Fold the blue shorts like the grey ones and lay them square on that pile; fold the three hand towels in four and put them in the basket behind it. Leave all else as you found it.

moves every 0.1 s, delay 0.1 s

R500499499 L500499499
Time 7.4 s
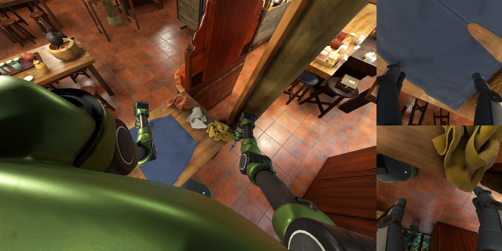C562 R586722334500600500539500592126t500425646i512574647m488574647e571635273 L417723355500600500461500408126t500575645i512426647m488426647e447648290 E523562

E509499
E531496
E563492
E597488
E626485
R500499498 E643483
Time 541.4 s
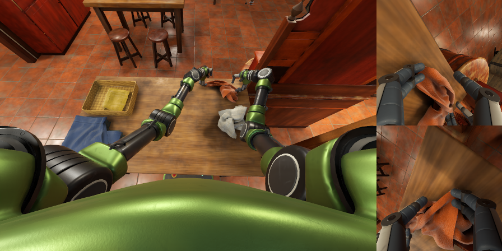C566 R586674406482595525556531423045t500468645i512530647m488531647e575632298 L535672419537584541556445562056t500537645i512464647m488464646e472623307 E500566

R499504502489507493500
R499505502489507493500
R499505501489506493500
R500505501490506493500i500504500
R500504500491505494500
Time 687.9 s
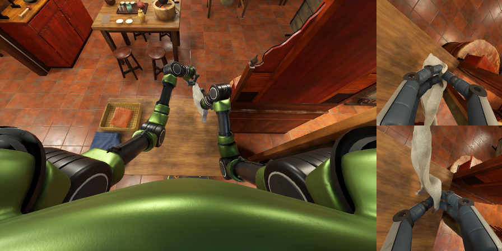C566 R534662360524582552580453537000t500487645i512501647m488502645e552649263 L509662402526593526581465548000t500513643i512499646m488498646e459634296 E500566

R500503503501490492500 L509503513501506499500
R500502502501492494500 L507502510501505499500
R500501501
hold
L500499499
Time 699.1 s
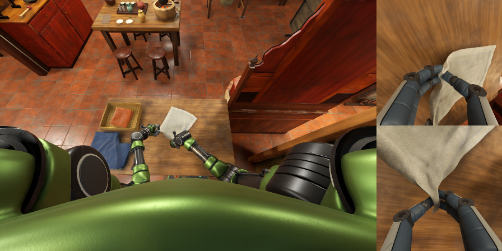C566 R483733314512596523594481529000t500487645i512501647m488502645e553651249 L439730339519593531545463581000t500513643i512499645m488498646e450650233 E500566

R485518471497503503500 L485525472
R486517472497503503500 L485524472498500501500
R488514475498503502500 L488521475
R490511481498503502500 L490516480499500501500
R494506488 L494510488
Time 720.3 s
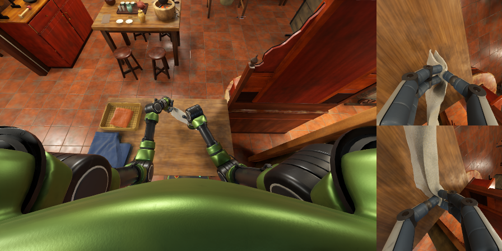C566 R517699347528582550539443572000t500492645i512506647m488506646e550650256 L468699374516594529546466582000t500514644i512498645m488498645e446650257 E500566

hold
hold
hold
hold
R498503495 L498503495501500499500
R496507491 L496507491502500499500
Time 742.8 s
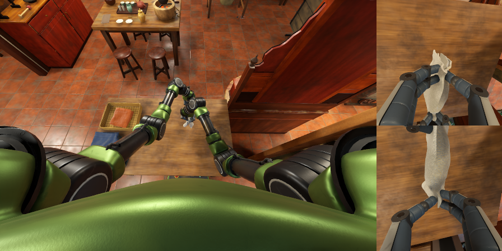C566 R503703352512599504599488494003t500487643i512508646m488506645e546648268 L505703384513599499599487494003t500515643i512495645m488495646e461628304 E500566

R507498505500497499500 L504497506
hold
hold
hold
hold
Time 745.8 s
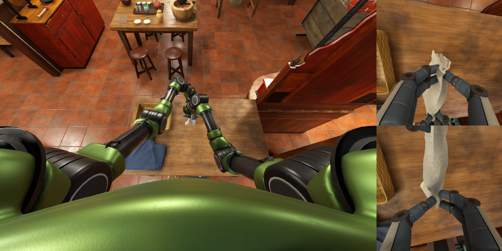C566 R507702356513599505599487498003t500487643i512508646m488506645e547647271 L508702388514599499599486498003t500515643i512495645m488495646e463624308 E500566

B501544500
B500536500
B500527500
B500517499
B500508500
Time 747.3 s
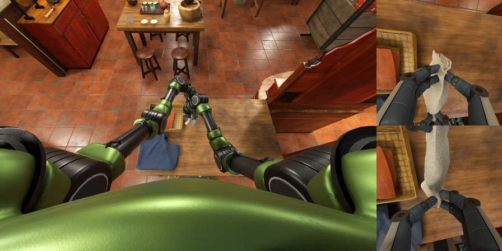C566 R507702356513599505599487498003t500487643i512508646m488506645e547647271 L508702388514599499599486498003t500515643i512495645m488495646e462624308 E500566

Re499510503 Le499513498
R500498499e499513503 Le499515498
Re499515503 Le499518498
Re499517504 Le499521498
Re499520504 L500498499e499523498
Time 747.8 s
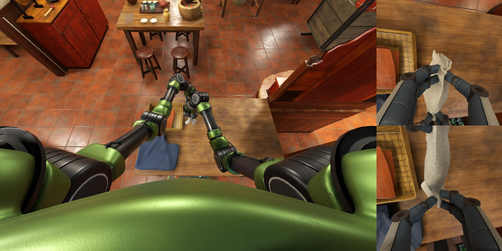C566 R507697356513599505599487498003t500487643i512508646m488506645e546647271 L508697388514599499599486498003t500515643i512495645m488495646e462627306 E500566

Re498522505 Le499525499
Re498523506 Le499526499
Re498524506 Le500527500
Re498524507 Le500527500
Re497524508 Le500526501
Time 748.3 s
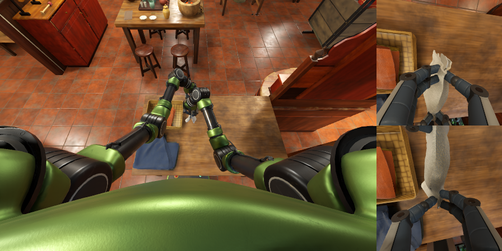C566 R507688356513599505599487498003t500487643i512508646m488506645e546646273 L507688388514599499599486498003t500515643i512495645m488495646e461627305 E500566

Re497524508 Le500525502
Re497524509 Le500524503
Re497524509 Le500524503
Re497523510 Le501524504
Re496523510 Le501523504
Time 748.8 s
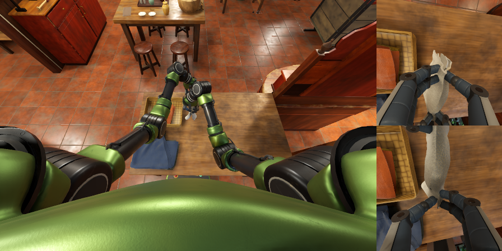C566 R507677356513599505599487498003t500487643i512508646m488506645e545645275 L508677388514599499599486498003t500515643i512495645m488495646e461628304 E500566

Re496523510 Le501523505
Re496523511 Le501523505
Re496523512 Le501523506
Re496521511 Le501521506
Re496518510 Le501517506
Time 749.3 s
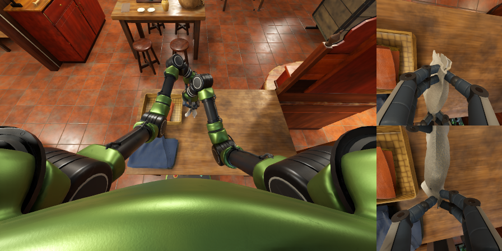C566 R507666356513599505599487498003t500487643i512508646m488506645e544644279 L508666388514599499599486498003t500515643i512495645m488495646e461627305 E500566

Re497514509 L500500499e501513505
R500500498e498511507 Le501510505
Re498509506
hold
R499500499
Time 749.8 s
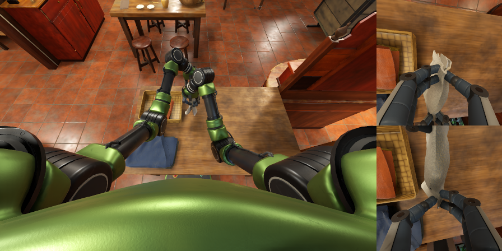C566 R507658356513599505599487498003t500487643i512508646m488506645e543642282 L508658388514599499599486498003t500515643i512495645m488495646e462625307 E500566

hold
hold
hold
hold
R499504500500500498500 L498504500500500498500
R497509501500500496500 L496509502500500496500
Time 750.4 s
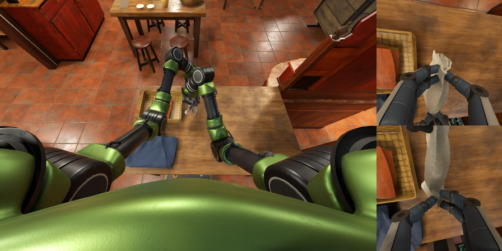C566 R507657356513599505599487498003t500487643i512508646m488506645e542642282 L508657388514599499599486498003t500515643i512495645m488495646e462625307 E500566

R492515503500501492500 L492515503500500492500
R488518504500501490500 L488517504500500490500
R481516503500501491500 L481515504500500491500
R476510502501500494500 L475509504500500493500
R472503501501500497500 L472503502500499495500
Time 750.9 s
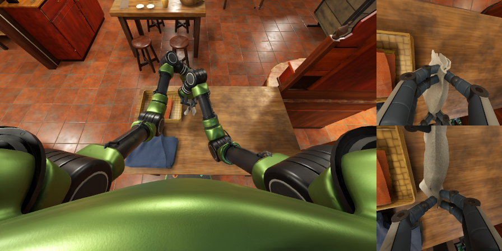C566 R504663357523597504597477496003t500487643i512508646m488507645e539641283 L504663389523597499597477498003t500515643i512495645m488495645e458627306 E500566

R471500501500500498500 L471500501
R470499500500500498500 L471499500500500497500
R470499500 L471499500500500497500
R471499500 L471499500
R471499500500500499500 L471499500500500498500
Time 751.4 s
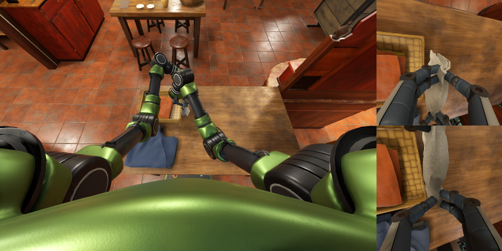C566 R491664358527596504596473496003t500487643i512508646m488507645e532638286 L492664390529596499596471498003t500516643i512495645m488495645e451628306 E500566

R471499499 L471499500500500498500
R471499499500500499500 L471499499500500498500
R471499499500499499500 L471499499500500498500
R471500499 L471500498500500498500
R471502498500500499500 L471502499500500497500
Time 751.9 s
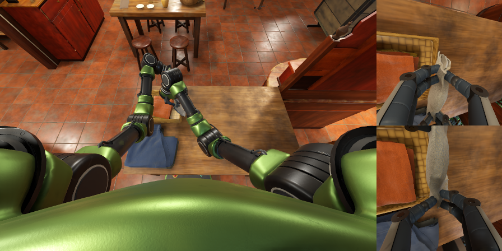C566 R480664358529596504596471496003t500487643i512508646m488507645e527635288 L481664390531595499595469498003t500516643i512495645m488495645e446628305 E500566

R472504498 L472504499500500497500
R472505498 L472505499500500497500
R473506499500500499500 L473506499500500497500
R473507499 L473507499500500497500
R473509499501500499500 L473509499500500497500
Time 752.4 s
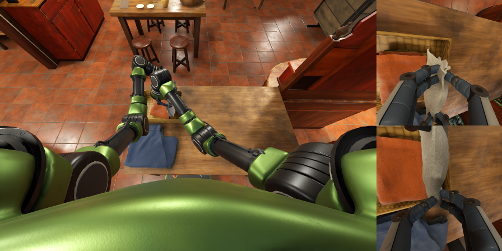C566 R467666358530595504595470496003t500487643i512508646m488507646e519630291 L468666390536593499593464497003t500516643i512495645m488496645e439628305 E500566

R474510498501500499500 L474510499500500497500
R474512498500500498500 L475511499500500497500
R475513499 L475512499500500497500
R475514498500500498500 L475513499500500497500
R476514498 L476515499500500497500
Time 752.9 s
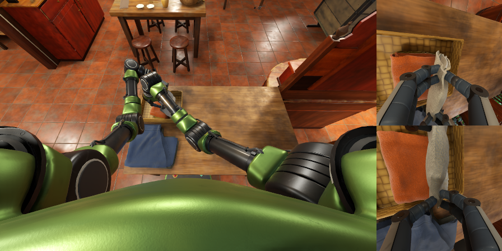C566 R456671358533594504594467496003t500487643i512509646m488507646e512624292 L457670390540592499592460497003t500516643i512495645m488496645e434627306 E500566

R476515498500500499500 L476515499500500497500
R477516498500500499500 L477516499500500497500
R478517498500500499500 L477516498500500497500
R478517498500500499500 L479518498500500497500
R479517498500500499500 L479517498500500497500
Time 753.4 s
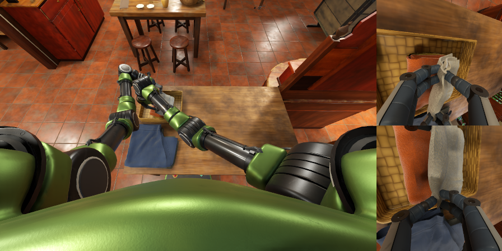C566 R446678358535593503593465495003t500487643i512509646m488507646e504617295 L447678390544590499590456497003t500516643i512495645m488496645e428623309 E500566

R482514499 L482515499
R487511498501500499500 L486511498500500498500
R493506498 L492506498
hold
hold
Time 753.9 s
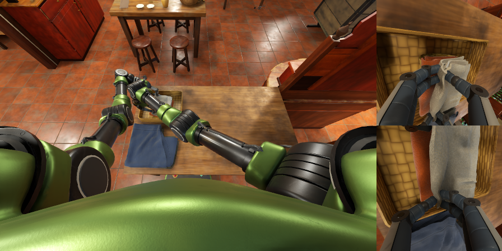C566 R440683358537593504593463495003t500487643i512509646m488507646e499609297 L441683390547588498588453497003t500516643i512495645m488496645e425619312 E500566

R501499499
hold
hold
hold
hold
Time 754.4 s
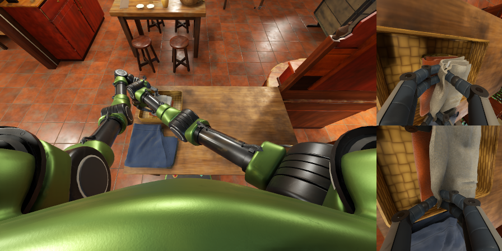C566 R439683358537593504593463495003t500487643i512509646m488507646e499609297 L440683390547588499588453497003t500516643i512495645m488496645e424618312 E500566

hold
R503498497 L503498497
R504498497
hold
hold
hold
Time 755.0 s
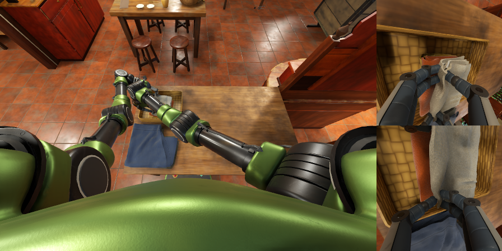C566 R440683358537593504593463495003t500487643i512509646m488507646e499610296 L441683390547588498588453497003t500516643i512495645m488496645e425619311 E500566

hold
R499498499500500501500t500526485i500475487m500478488 L500498499t500473485i500521488m500522488
R498498498t500516492i500487492m500489493 L498498499t500483492i500510494m500510494
R497498498500500502500t500496500i500507499m500509499 L497497499t500502499i500489500m500489500
R496498497t500483503i500520501m500522501 L496497499t500514502i500476502m500475502
R496498497500499502500t500480503i500522501m500523501 L496497498t500517502i500475501m500474501
R496497497t500481502i500520500m500520501 L496498498t500516503i500479501m500478501
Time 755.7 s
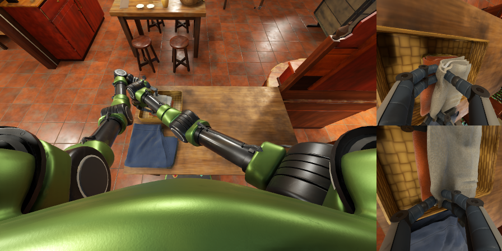C566 R439683357535593504593465495022t500479644i512519646m488519646e499610296 L439683390547588499588453497023t500522644i512482646m488482646e424618312 E500566

R497497497t500492501i500509500m500508501 L497498498500500501500t500507501i500491500m500491500
R497497497501500502500t500499500i500502500 L497497499t500501500i500498500m500498500
R497497497i500498500m500498500 L497496499i500502500m500502500
R497497497 L497496499
R496496497500500501500 L497496499
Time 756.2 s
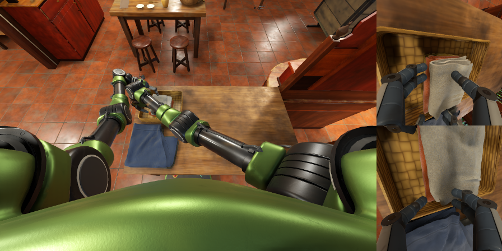C566 R437682357533594505594467495046t500468646i512531647m488531647e499610296 L438682390547589499588453497046t500532645i512469646m488469646e423618312 E500566

R496496497500500501500 L496496499500500501500
R497496497 L496496499
R498497497500500501500 L497496499
R498497497501500501500 L497496498
R498497497 L497496498500500501500
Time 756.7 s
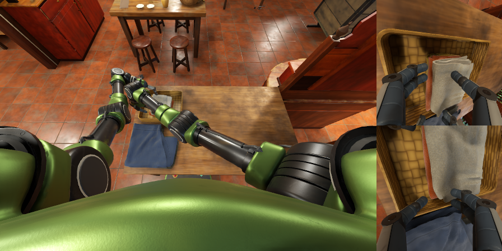C566 R435681356532594505595468495044t500468645i512530646m488530647e498610296 L436681390546589498589454497045t500532645i512470646m488470646e423617312 E500566

R499498497501500501500
R500498498500500501500
hold
L501498499
hold
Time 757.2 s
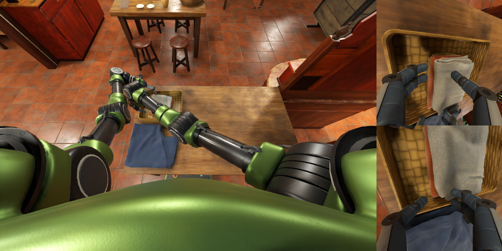C566 R434681356531595505595469495044t500468645i512530646m488530647e498610295 L435681390545589498589455497045t500532645i512470646m488470646e422617312 E500566

hold
R502497498 L501497498
R502493498e499494501 L501493498e499492502
R502486498e499486502 L501486498e499485503
R501478499e498476502 L501478498e499476503
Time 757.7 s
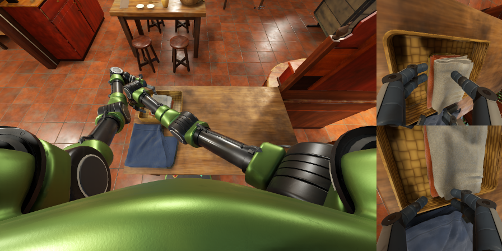C566 R434680356531595505595469495044t500468645i512530646m488530647e498611295 L435680390545589498589455497045t500532645i512470646m488470646e422617312 E500566

R501471499e499471502 L501470498e499472502
R501464499e499470502 L502464498e500472501
R502465498e499470501 L502465498e500471501
R502468498e499469502 L502468498e499469502
R502470498e499468502 L501469498e499468503
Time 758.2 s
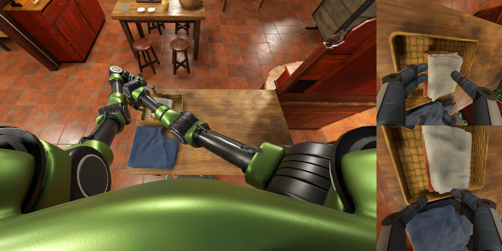C566 R434678356531595505595469495044t500468645i512530646m488530647e498612295 L435678390545589498589455497045t500532645i512470646m488470646e422619312 E500566

R501471499e498468502 L501470498e499467503
R501470499e498468502 L501470498e499468503
R501471499e498468502 L501471498e499468503
R502472498e499469502 L501472498e499468504
R502472498e499469502 L501471498e499468504
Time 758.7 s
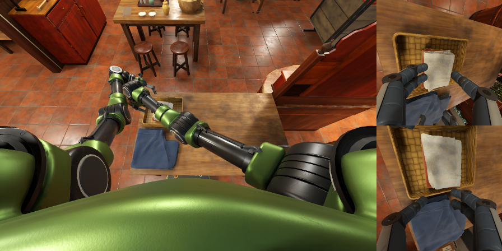C566 R434678356531595505595469495044t500468645i512530646m488530647e499612295 L435678390545589498589455497045t500532645i512470646m488470646e423619312 E500566

R502472498e499469502 L501471498e499467504
R502471499e498468502 L502470498e499467504
R501471499e498467502 L502471498e499467504
R501474499e498467503 L502474498e498466505
R501479499e498469503 L501480498e498467506
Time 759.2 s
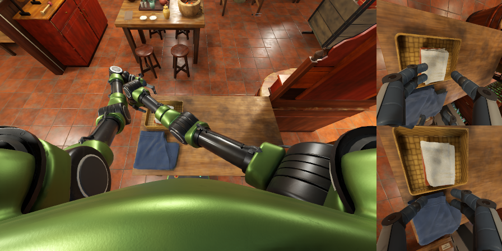C566 R434679356531595505595469495044t500468645i512530646m488530647e499612295 L435679390545589498589455497045t500532645i512470646m488470646e422619312 E500566

L501487498e498476506
R502494498 Le498486505
hold
hold
hold
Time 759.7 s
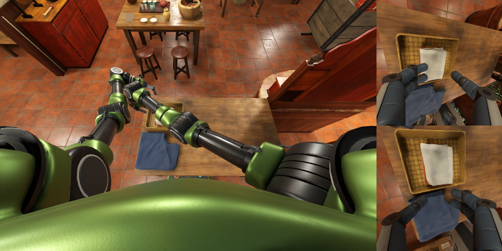C566 R434681356531595505595469495044t500468645i512530646m488530647e498610295 L435680390545589498589455497045t500532645i512470646m488470646e422617312 E500566

hold
R510497496501499501500t500493500i500507500m500507500 L497497496501499501500t500507500i500492500m500493500
R521497493502499502500t500485500i500515500m500516500 L492497494502498502500t500515500i500484500m500484500
R536496488503499503500t500477500i500523500m500523500 L484496490504497503500t500523500i500476500m500477500
R548496484503499504500t500474500i500527500m500527500 L479495488506496504500t500527500i500473500m500473500
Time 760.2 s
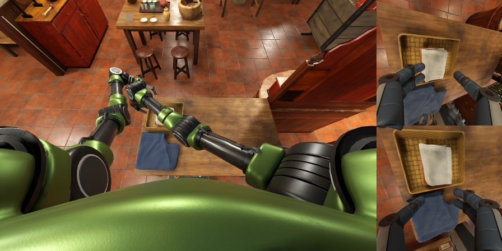C566 R439680354529595507596471495069t500456646i512542647m488542647e505619291 L432680389544590501590456498070t500544646i512457647m488457647e422620309 E500566

R556495481504499505500t500480500i500521500m500521500 L475494485507495505500i500480500m500480500
R559495481504499505500 L474494484507495505500
R559495482504499504500 L473495484507495505500
R559495483503499504500 L472496484506495505500
R558496485503498503500 L472496483506495504500
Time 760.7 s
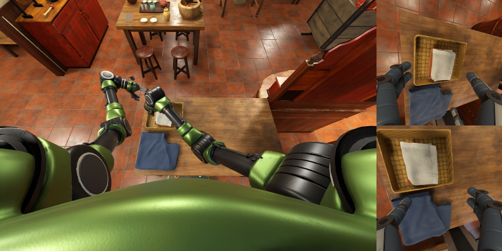C566 R461678348522597513597478495109t500436646i512563647m488563647e524639278 L421678384537592512593463500109t500564645i512438647m488438647e421629299 E500566

R559496486503498503500 L471496481505495504500
R559496487504498503500 L472495480505495505500
R559496488504499504500 L472496478504494507500
R559496489504499504500 L472496477503493508500
R560497490504499504500 L472496476503493508500
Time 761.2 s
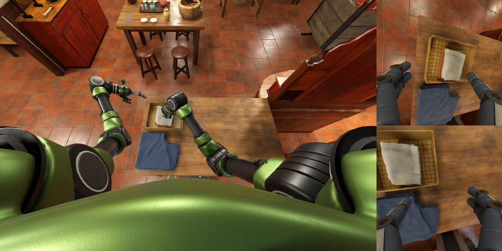C566 R483677344517597518599484497109t500436646i512563647m488563647e539646268 L409677377530593521595469505109t500564645i512438647m488438647e420634291 E500566

R560497490504498503500 L471496475502493508500
R559497491504498503500 L471496475502493509500
R559497492504498503500 L471496475502492509500
R559497492504498503500 L471496474502492508500
R560497492503499503500 L471496474502493508500
